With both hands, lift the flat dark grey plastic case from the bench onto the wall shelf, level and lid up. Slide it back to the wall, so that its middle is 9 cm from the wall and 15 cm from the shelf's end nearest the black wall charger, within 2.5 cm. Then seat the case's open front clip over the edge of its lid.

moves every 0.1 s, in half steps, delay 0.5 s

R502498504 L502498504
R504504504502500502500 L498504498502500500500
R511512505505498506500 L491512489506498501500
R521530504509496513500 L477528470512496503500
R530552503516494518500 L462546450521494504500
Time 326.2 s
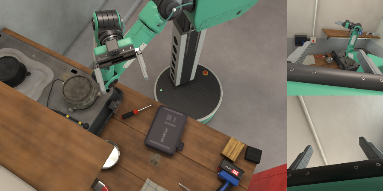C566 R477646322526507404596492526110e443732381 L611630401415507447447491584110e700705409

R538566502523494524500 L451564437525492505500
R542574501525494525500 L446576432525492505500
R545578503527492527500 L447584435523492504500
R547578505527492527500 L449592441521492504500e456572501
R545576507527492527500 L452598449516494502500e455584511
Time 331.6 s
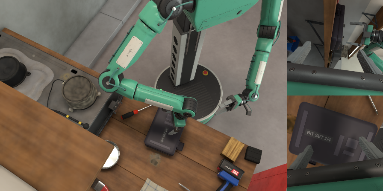C566 R511808345461592497493500600110e447735379 L585827368409500458500400500110e655776467

R505522506500496498500
R509522507502490498500
R517524510502478496500
R526524513502466496500
R532524517501460494500
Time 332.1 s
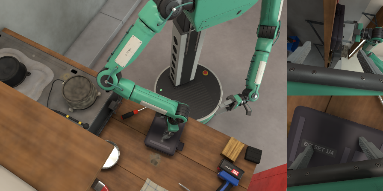C566 R506817343460592497493500600110e447736380 L585826368409500458500400500110e655775466

R532524521503456494500
R528524519503456494500
R524524517503456494500
R522524516504456496500
R520524514504456498500 L498498500
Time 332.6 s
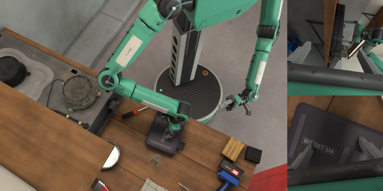C566 R508817344461592492480500598109e448736379 L585827368409500458500400500110e655776466

R522524514504456498500
R522524514504456498500
R522524514504454498500
R522524514504454498500
R521524512504454498500
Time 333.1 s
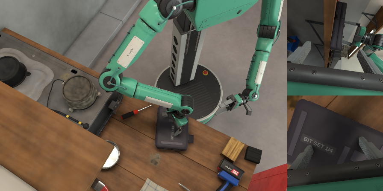C566 R517817346469593480447500585109e448736378 L585826368409500458500400500110e655776466

R521524512504456498500
R521524512504456498500
R521524512504454498500
R521524512504454498500
R521524510504454500500
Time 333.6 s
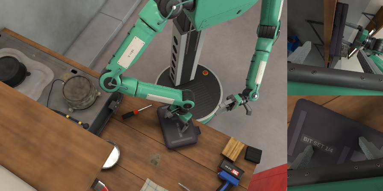C566 R523817348477594473425500566109e448735377 L585826368409500458500400500110e655776466

R521524510502454500500
R521524512502456500500
R521524512504456500500
R519524510504458500500
R513524509502466500500
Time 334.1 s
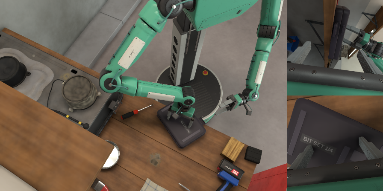C566 R529817350488594469407500538109e449734375 L585826368409500458500400500110e655776466

R509524507502474500500
hold
hold
hold
R498526504502486500500
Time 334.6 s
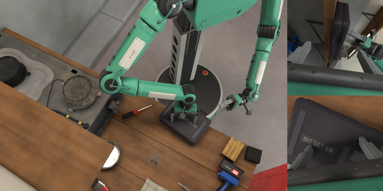C566 R535817351497595468400500508109e449732373 L585826368409500458500400500110e655776466

R497528508502484500500
R495528511500480500500
R492528515502478500500
R492528515502478500500
R491528511502482500500
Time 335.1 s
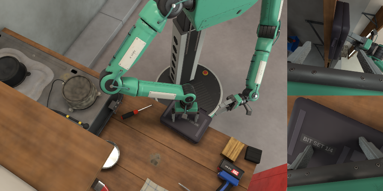C566 R536817352499595469400500503109e449732373 L585826368409500458500400500110e655776466

hold
hold
R493522507 L496500498
R493512507 L494500497
R493496507 L491498495
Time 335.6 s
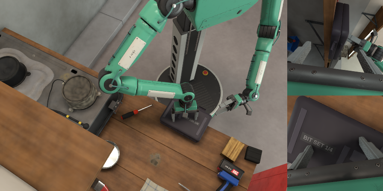C566 R536817353502595468400500494109e448731374 L585826368409500458500400500110e655776466

R489476507504494498500 L489496495
R474454517511498489500 L487496495
R455448533522504479500 L485496496500502500500
R447458550529506471500 L485498496
R452470562532506464500 L485498496
R463486568530506460500 L487498493
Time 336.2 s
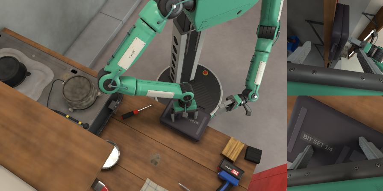C566 R535817354503595469400500491110e446729374 L584827367409500458500400500110e654776466

R473498569528506459500 L487498493
R486508570523506457500 L487498493
R494516569519508458500 L487498493
R501522564513512458500 L487496493
R506526558508514459500 L487498493498502500500
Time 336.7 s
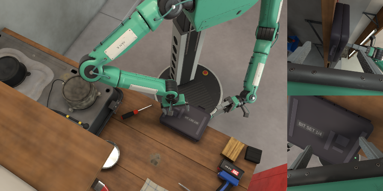C566 R523806365525596490403525497110e428705383 L580826365409500459500400500110e652776463

R511526547504514465500 L487498493
R514524537501516470500 L487498493
R520528532494522468500 L487496493
R522532532490528465500 L485496494
R521532522486534467500 L485496496
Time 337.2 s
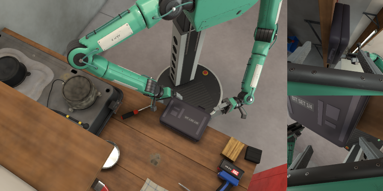C566 R520811383560580503420559511110e424699388 L576825363409500459500400500110e650776461

R521528510483538470500e519578528 L485498496500502500500
R520524500481540474500 L487500493
R519518490479544478500 L487498493
R516514482478546480500 L487496493
R514510478476546483500 L487496493
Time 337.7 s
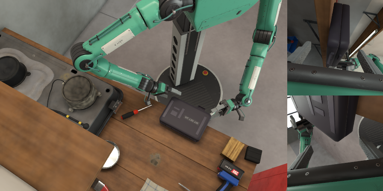C566 R524819392581557486446582522110e426714393 L572825361408500460500400501110e647776458

R513506472478548484500 L487496493
R511502469478548486500 L487498493
R510498465478548486500 L487498493500502500500
R508496465479548488500 L485496494
R504494465481546488500 L487496493
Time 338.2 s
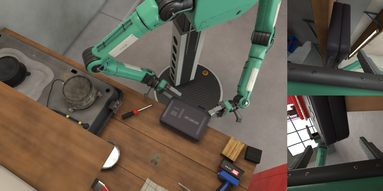C566 R529825389576530442477595519110e433735404 L568824358408500461500400500110e645776455

R503492470483542490500 L489498495
R502494478487530493500e536536518 L494498497
R500496486491518495500 L496498498
R501496492496510496500 L498498500
hold
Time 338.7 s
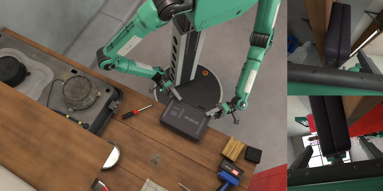C566 R531825380549510413494600508110e444752417 L564824356408500462500400500110e642776452

hold
hold
R500498504500500502460 L500498502500500500460
R500498502500500500460 L500498502500500500460
R500498502500500500460 L500498502500500500460
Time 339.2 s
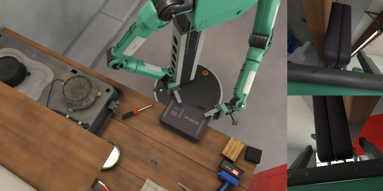C566 R531824375530500405500600500110e450757420 L563824355408500461500400500110e641776451

R502500502500498500460 L502498502500500500460
R502500502500498500460 L502498504500500500460
R502496502500500500460 L502502504500500500460
R500496502500500500490 L500502504500500500490
R500496502500500500490 L500502504500500498490
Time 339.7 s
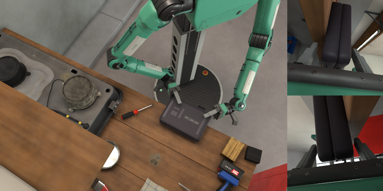C566 R531824375530500405500600500070e450757420 L563824355408500461500400500069e641776451

R500496502500500500490 L500502504500500498490
hold
hold
hold
hold
hold
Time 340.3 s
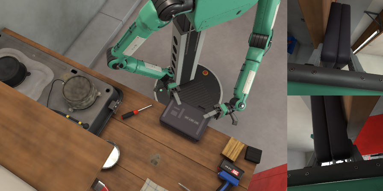C566 R531824375531501405499600500052e450757420 L563823355408499461501400500052e641776451

R502492502 L502496502
R502480502 L502484502
R500458498498500498500 L500462500
R495432494 L496436496498498498500
R488410485496498500500 L491416491
R483398478496496500500 L488404481496496498500
R478398468496496498500 L483402476496496498500
R476400462496496498500e453430457 L481404470496496498500
R471402459496494498500 L478406466498496498500
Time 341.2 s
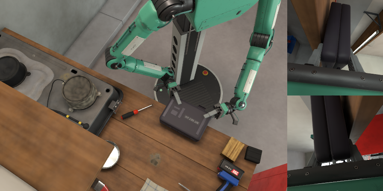C566 R531818375531502405500600502052e445753419 L562818354408500461500400499052e646776453

R469404457496494498500 L476408462498496498500
R469406455496494498500 L474410463496496498500
R467406453496494498500 L474410461496496498500
R467408453 L473410459496496498500
R466410451496496496500 L473412457498498498500
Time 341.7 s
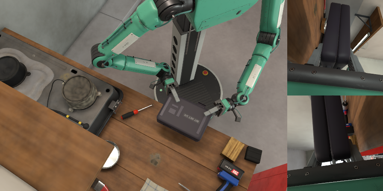C566 R525793367534502406499600502052e431734409 L557793348410500457501400499053e654773450

R466410451496496496500 L473414457498498498500
R464408452496496498500 L471412457498498498500
R465408454496496498500 L471412459
R467408455496496496500 L473412459496500496500
R467410457 L473412459
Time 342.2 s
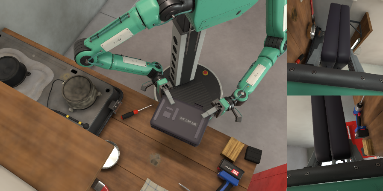C566 R516770354539502408499600502052e422708399 L549769337412499452501400499052e659765432

R467408457 L473410459498502496500
R467406459 L474408461
R468402461 L474406461
R466400464 L474404463
R466400468e532384533 L474404465
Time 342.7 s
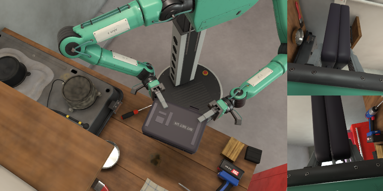C566 R506745339543502410499600501052e420675392 L540744324414499448501400499052e663743406

R467400471496502498500e535392540 L472404465496504498500
R465398476496504496500e541396544 L470400465496506498500
R463400478496506496500 L466402468498508496500
R460400480496508496500 L462404468498508496500
R450406483496508498500 L452412469498508498500
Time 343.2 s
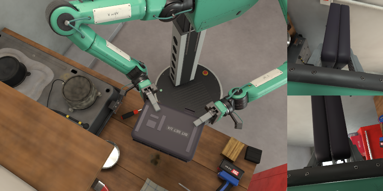C566 R498720328543502410499600502052e428640394 L531720313414500448501400499052e660714386

R438416483496510498500e526450576 L438422469498508498500
R428434482496508496500e502482572 L430440468498506498500
R419456479496506496500e488506552 L424462468498502498500
R427476480e473524533 L434480471498500498500
R450488483e466534522 L457494479
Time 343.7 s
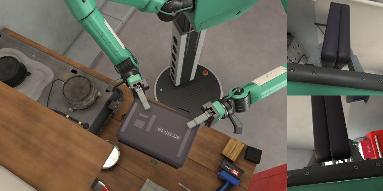C566 R489698322538502408499600502052e441613410 L522698305411500455501400499052e648697379

R475492493e473530511 L483498488
R492492501
hold
hold
hold
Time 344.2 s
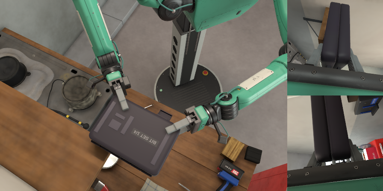C566 R471687316534502406499600502052e439611424 L503686298408499460501400499052e626696376

R492500503 L502504500
R494504503 L504510500
R496510502 L506516499
R498514504 L508520501
R498516504 L508522501
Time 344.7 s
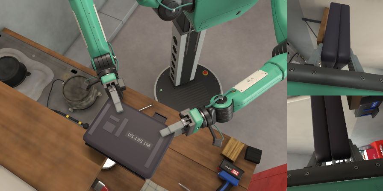C566 R470686316534502406499600502052e439612425 L501686297408499460501400499052e625695376

R498516504 L506522501
R496512504 L506518501
R496508504 L506514501
hold
R498498502498502496500
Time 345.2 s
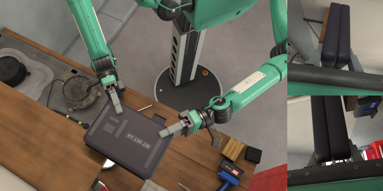C566 R470690316534502406499600502052e436615422 L501690297408499460501400499052e624699377

hold
hold
L506502501500500496540
L506502501500500496540
L506502501498500496540
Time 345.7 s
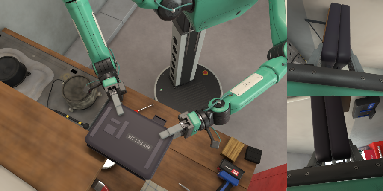C566 R470693316534501406498600501052e435617421 L501693297409498459502400500052e624702378

R500498504 L502498504498500496530
hold
hold
R498498504 L503498506
R490498503 L513496509
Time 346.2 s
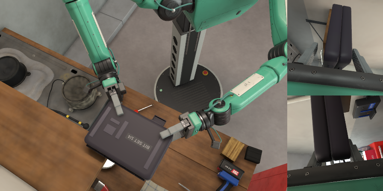C566 R470693315533500406499600500052e434617420 L502693296409499459501400500098e624702378

R478498502 L526496515
R460498498 L549496527
R441498496 L572498534
R429498494e500502496 L587498541
R423498494e499504492 L594498546
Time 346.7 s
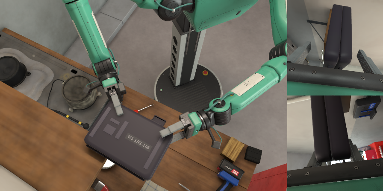C566 R469693315534500406499600500052e434618421 L503693297409500459500400500110e626701377

R419498499e497506494 L596496546
R418498505e496506496 L594496546
R419498515e496506496 L587496545
R422498521e498504496 L579498542
R425498528 L558498530
